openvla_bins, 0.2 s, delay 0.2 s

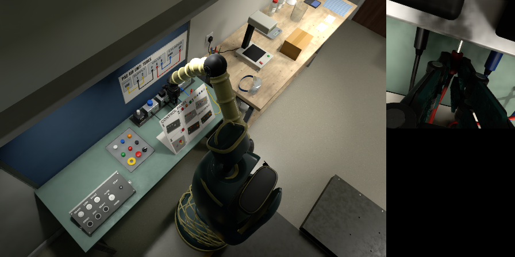R -144 -200 1870, -7 50 86, 66 -63 41, 12. Base. Camera 1603, 8 -49 -87

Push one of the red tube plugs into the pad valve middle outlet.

125 125 129 128 128 128 0 128 128 128
